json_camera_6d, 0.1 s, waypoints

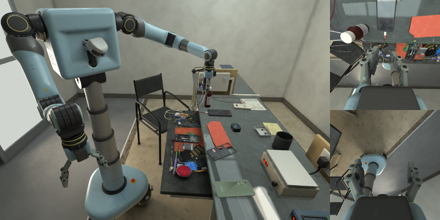R -264 218 602, 1 87 49, -76 33 -56, 104. L 276 -131 1197, 2 87 50, -9 50 -86, 32. Camera 732, -1 -87 -49
{"right": {"position": [-0.264, 0.218, 0.602], "rotation": [0.649, 0.370, -0.665, -0.760, 0.328, -0.561], "gripper": 0.104}, "left": {"position": [0.276, -0.131, 1.197], "rotation": [0.996, 0.032, -0.088, -0.092, 0.496, -0.864], "gripper": 0.032}}

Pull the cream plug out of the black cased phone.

{"right": {"position": [-0.264, 0.245, 0.618], "rotation": [0.649, 0.369, -0.665, -0.760, 0.328, -0.561], "gripper": 0.104}, "left": {"position": [0.277, -0.103, 1.213], "rotation": [0.996, 0.031, -0.088, -0.092, 0.495, -0.864], "gripper": 0.032}}
